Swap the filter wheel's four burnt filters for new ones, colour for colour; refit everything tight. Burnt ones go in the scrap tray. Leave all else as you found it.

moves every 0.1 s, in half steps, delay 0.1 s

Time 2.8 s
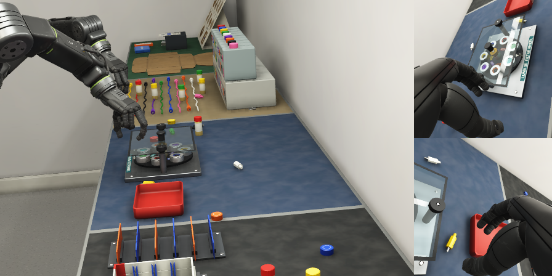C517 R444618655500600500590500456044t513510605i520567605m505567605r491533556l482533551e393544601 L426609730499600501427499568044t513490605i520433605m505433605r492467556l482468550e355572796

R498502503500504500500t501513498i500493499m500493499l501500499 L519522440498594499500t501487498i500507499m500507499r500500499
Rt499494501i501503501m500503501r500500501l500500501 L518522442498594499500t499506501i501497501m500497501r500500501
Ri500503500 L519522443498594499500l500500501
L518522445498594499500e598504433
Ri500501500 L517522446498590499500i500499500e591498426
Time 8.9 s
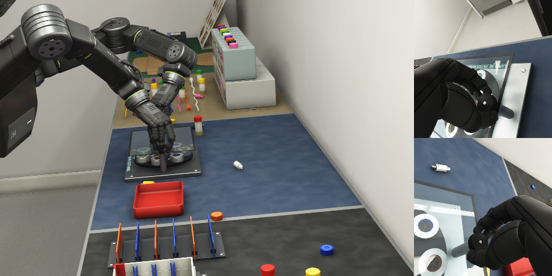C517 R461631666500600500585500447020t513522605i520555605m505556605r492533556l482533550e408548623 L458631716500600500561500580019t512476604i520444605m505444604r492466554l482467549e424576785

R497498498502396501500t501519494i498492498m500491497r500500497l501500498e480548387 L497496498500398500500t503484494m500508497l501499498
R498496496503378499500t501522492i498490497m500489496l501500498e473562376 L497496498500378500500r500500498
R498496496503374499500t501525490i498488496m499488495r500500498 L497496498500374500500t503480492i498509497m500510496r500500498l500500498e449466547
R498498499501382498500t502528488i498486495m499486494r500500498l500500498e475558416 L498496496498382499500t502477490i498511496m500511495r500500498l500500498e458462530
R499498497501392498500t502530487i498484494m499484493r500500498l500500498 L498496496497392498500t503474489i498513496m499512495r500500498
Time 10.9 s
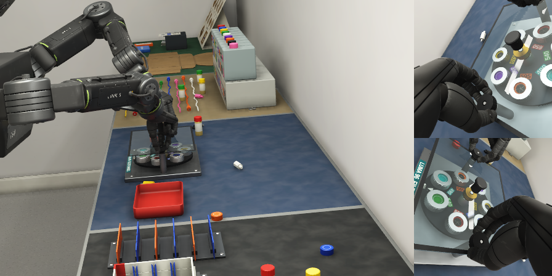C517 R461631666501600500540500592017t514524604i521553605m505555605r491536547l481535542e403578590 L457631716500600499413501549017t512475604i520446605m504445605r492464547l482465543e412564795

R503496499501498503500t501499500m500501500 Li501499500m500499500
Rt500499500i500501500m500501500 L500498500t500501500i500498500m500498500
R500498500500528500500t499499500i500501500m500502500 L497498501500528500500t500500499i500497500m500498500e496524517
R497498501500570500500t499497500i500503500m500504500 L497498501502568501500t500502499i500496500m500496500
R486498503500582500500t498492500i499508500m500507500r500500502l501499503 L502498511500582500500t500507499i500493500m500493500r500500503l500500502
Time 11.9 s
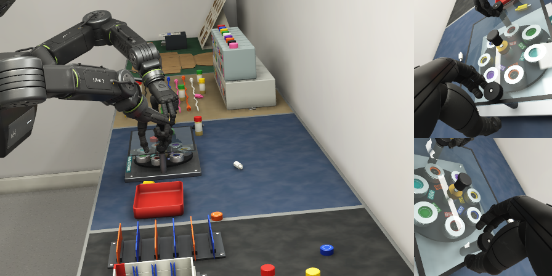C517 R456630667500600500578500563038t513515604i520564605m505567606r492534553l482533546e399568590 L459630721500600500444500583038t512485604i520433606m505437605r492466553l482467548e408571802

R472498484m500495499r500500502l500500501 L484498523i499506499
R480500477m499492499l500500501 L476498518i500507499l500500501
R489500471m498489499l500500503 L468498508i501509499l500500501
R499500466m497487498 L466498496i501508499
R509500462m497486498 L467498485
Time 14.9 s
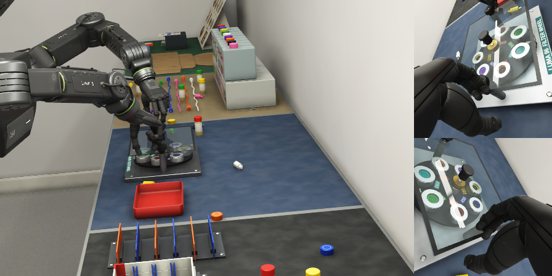C517 R453630660500600500577500564031t513514604i520561605m506555603r492534555l482533550e394568585 L452629724500600500443500582031t513485605i520441604m503442603r492466555l482467550e403573807

R527504485i499505501m498504501 L483506472m502491503
R532504492i499508502m499505502 L492506468i500498500m502489504
R531504504i500511502m501506501 L505506467m502486504
R529504515i500514502 L516508472m502484504
R520504523i501516502 L524508482m501483504
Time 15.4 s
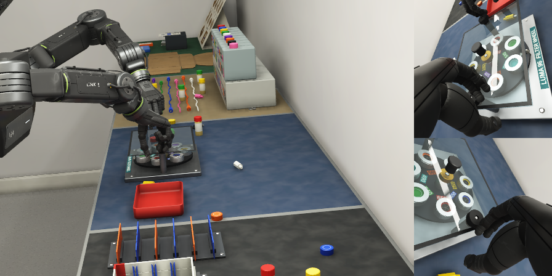C517 R459629658500600500578500563031t513515604i518554604m505562605r492534555l482533550e395568586 L450629718500600500444500583033t513485605i520437605m506443604r492466555l482467550e405571804

R512504532i502518502 L527504492m500489502
R496500534i502513501 L524498504m499501500
R485496529i501501500 L520496509m498505499
R480496523i500494500 L518498512m499507498
R479500520i500492499 L522498515
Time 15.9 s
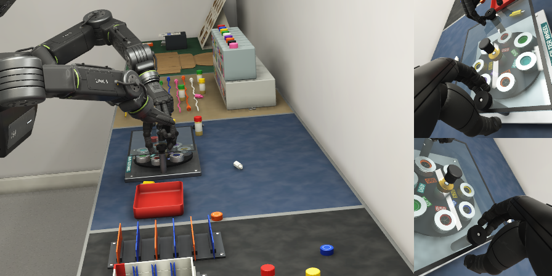C517 R460630664500600500578500563040t513514604i520571606m505563605r492534555l482533550e399568590 L456630718499600500444500583038t513485605i520437605m505433606r492466555l482467550e409571801

R477500516 L518500520
R472500513m500498500 L512500525m500501500
R471498504i500499500 L501500527i499502500
R470498494e487494491 L492498526i499504500
R475498483m500493499 L483498522i499506500e482502517
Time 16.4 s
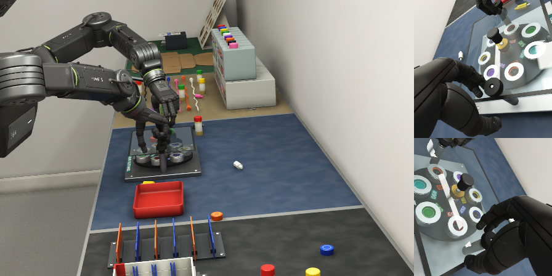C517 R455630667500600500578500563039t513514604i520564605m505569606r492534555l482533550e399567590 L459630722499600500444500583039t513485605i520432606m506436605r492466555l482467550e407573803

R478500475m500491499 L474498516i499508499
R487500469m499489498 L468498508i500509499
R497500464m498487498 L466498496i501509499
R509500462m497488498 L466498486i502505499
R521500461m496489498 L472500481i502501500
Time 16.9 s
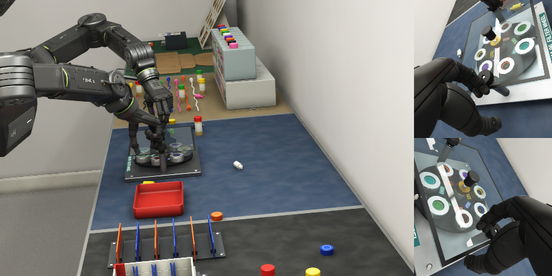C517 R451630664500600500577500564038t513514604i520563605m510566606r492534555l482533550e395566587 L454630726500600499444500583034t513485605i518441605m505436605r492466555l482467550e403573807

R530502462m495492498 L477504477i502498500
R531506472m497500500 L480506472i501496501
R529506486m498503501 L486506471i500496501m501492503
R531506494i500508501m499505501 L494508469m502488504
R531504504i500511502m501506502 L504508469m502485505
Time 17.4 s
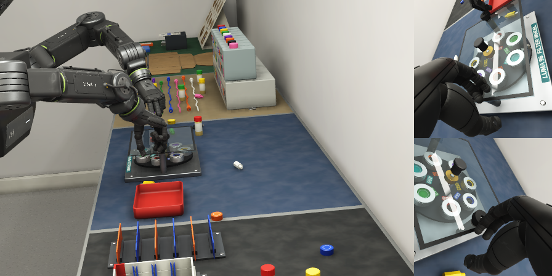C517 R456629658500600500577500563029t513515605i519555604m504557604r492534555l482533550e394568585 L450629721501600500444501583031t513485605i520437605m505447602r492466555l482467550e404572806

R529504515i501514502m501505501 L513508473i500499500m502482505
R520506523i501517503 L524508482m501481505
R512504532i502519502 L529504493m500488501
R500502539i502515501m500501500 L527498499m499502499e514492483
R496496538i501502500e519488525 L526496498m498506499
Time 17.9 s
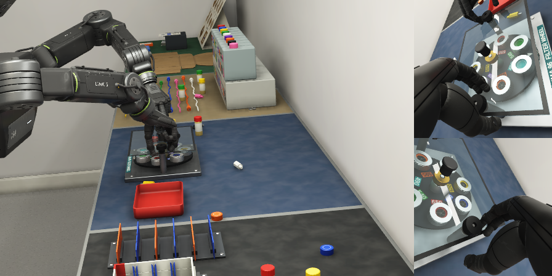C517 R462630661500600500578500563039t513515604i520570606m505563605r492534555l482533550e398568589 L454630716499600500444500583041t513485605i520436605m507428607r492466555l482467550e409571802

R497496527i500494500e515490520 L522496496m499507499
Ri500491499e512494515 Lm499504499
L504500498
Lm500501500
Ri500499500
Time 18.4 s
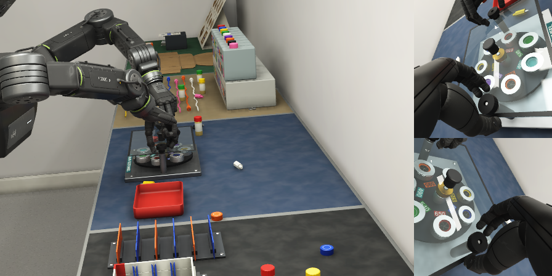C517 R461630666500600500578500563037t513514604i520564605m505564605r492534555l482533550e401566592 L458630716499600500444500583037t513485605i520436605m505435605r492466555l482467550e410570800

hold
hold
R484500502 L502498511
R473498504 L503496524
R468496505 L506496531
R469496506 L505498528
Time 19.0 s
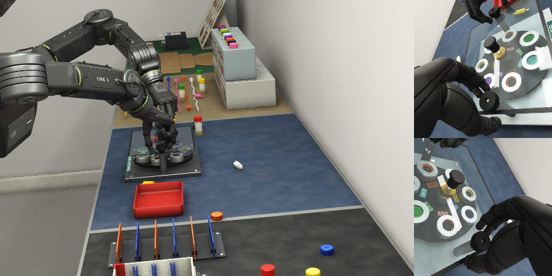C517 R459630666500600500578500563037t513514604i520564605m505564605r492534555l482533550e400566592 L458630718499600500444500583037t513485605i520436605m505436605r492466555l482467550e409571801

R471498500 L500500524
R473500494m500496500 L493500524i500504500
R476500486m500494499 L484498523i500505500
R477500480m500491499 L478498519i499508499
R484500474m499488498 L473498511i500510499
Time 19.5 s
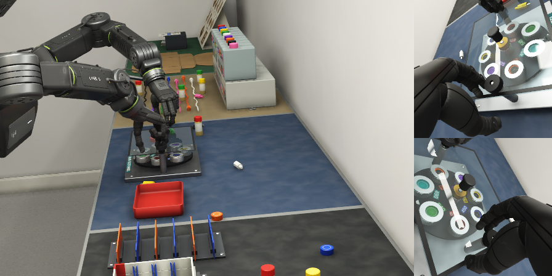C517 R454630666500600500578500563041t513514604i520564605m506572606r492534555l482533550e397566589 L459630724500600500444500583040t513485605i520430606m505436605r492466555l482467550e406573805

R492500468m498486498 L468498500i501511499
R502500465m497485497e488502489 L468498490
R513502463m496485497 L472500484
R525502464m495488497 L479502481i501498500
R527504470 L481504478i501496500
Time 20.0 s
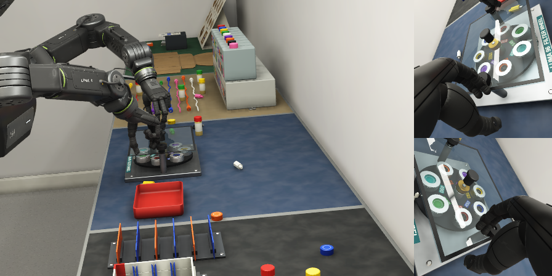C517 R451629662500600500577500564034t513514604i520563605m508558603r492534555l482533550e394567586 L453629725500600500444501583034t513485605i519441605m504437605r492466555l482467550e403574807

R525504481m498502501 L481506475
R526506486i499506501m499504502 L485506473i500497501m502490503e513488487
R528504495i499509501m500507502 L494506469m502487504e520482477
R529504503i500512502m501507502 L503506471m502485504
R527504513i500514502m501505501 L514508476m502483504
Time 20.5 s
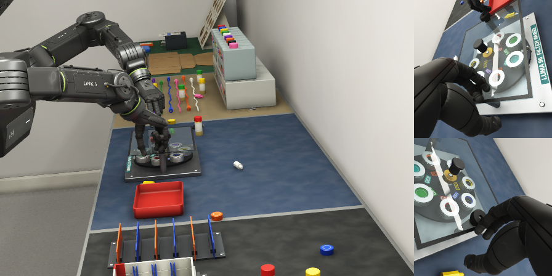C517 R457629658500600500577500563029t513515605i519555604m504558604r492534555l482533550e394568586 L449629720501600500444501583031t513485605i520436606m505446602r492466555l482467550e404572805

R522504522i501516502 L521508483m501482504
R511504529i502516501 L526504491m500489501
R500500532i502509500 L520498499m499501500
R489496527i501498500 L517496504m498507499
R484496520i500493500 L518496510m499508499
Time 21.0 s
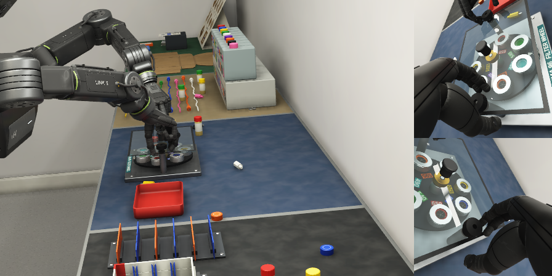C517 R461630662500600500578500563040t513515604i520572606m505563605r492534555l482533550e398567589 L454630717499600500444500583041t513485605i520436606m507428607r492466555l482467550e408570801

R482498519i500493500e507488512 L521498512
R482500519 L522500515m500503499
R479500517i500498500 L517500518
R473500511 L509498523
R472498503 L499498523i499502499
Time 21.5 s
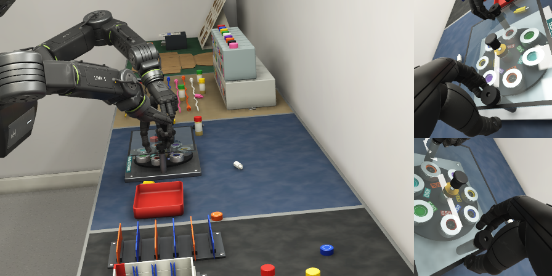C517 R458630666500600500578500563038t513514604i520564606m505566606r492534555l482533550e399565592 L459630719499600500444500583037t513485605i520435606m506436605r492466555l482467550e409571802

R471498493m501496499 L493498524i499504499
R476498486 L485498522
R480500479m500492499 L479498517i500508499
R486500474m498490499 L472498510i501509499
R492498468m498488498 L467498502i501509499
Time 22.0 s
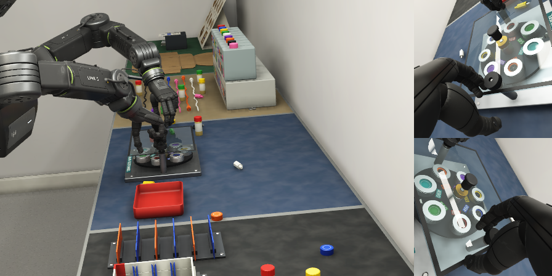C517 R453630666500600500577500563040t513514604i520564606m508570606r492534555l482533550e397565589 L458630725500600500444500583039t513485605i518432605m506436605r492466555l482467550e405573806

R504498466m497487498 L467498492i502507499
R513500463m495488497 L472500484i502502500
R524502465m494490497 L477502480i501499501
R531504465 L481506478i500496501
R526506479m498503501 L484506474i500496501m501495502e508490491
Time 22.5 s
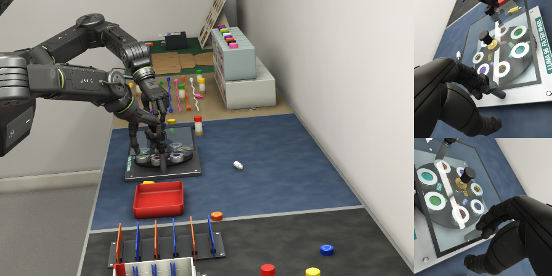C517 R453629660501600500577500564032t513514604i520563606m505554602r492534555l482533550e393567585 L452629725500600500443501582032t513485605i520441605m504441604r492466555l482467550e403574807

R526506486m499504502 L485506473i500497500m502490503e514484483
R527504496i500509501m501506502 L493506471m502486504e520484477
R528504505i501512501m502506502 L502508472i500499500m502483505
R526504515i501513501e522492522 L513508477m502482505
R520504523i502514501 L521508483m501480505
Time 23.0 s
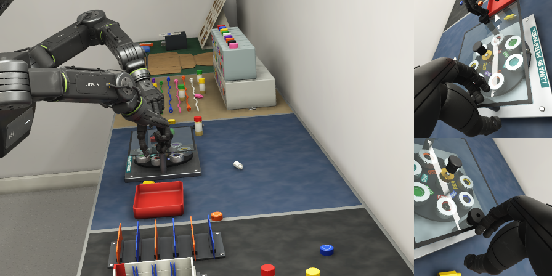C517 R458629657500600500578500563031t513515604i518556604m505561605r492534555l482533550e395568586 L449629719500600500444500583031t513485605i520437605m506446602r492466555l482467550e405571805

R511502529i503511500m500501500 L524504490
R500496529i502504500 L521498497m498501500
R494494530i500496500 L518496502m498508498
R497496529i499493500 L519496508m499509498
R500500522 L520498513
